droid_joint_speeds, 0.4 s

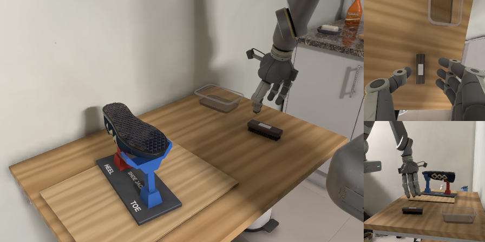R joints 9 28 -11 122 14 17 39, 554 -171 125, 26 -9 -96, 18 -97 14, 61, tips 0 -43 176, 30 41 178, 0 41 179, -30 42 178. Torso joints 781. Base. Camera -43 613 588, 70 -52 -49, -60 -80 -1

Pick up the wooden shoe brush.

[-0.04, 0.10, -0.05, -0.13, -0.08, 0.22, -0.01, 0.65, 0.000, 0.014, 0.000, 0.000, -0.012, 0.000, 0.000, -0.014, -0.001, 0.000, -0.013, 0.000, 0.000, 0.000, 0.000, 0.000]
